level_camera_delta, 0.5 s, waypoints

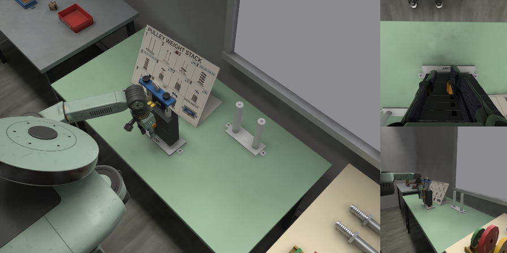R -183 1289 871, 8 99 8, -69 0 72, 30. Base. Camera 1418, -1 82 57, 100 1 0

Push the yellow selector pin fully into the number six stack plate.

R487498489501500499526 B500500500
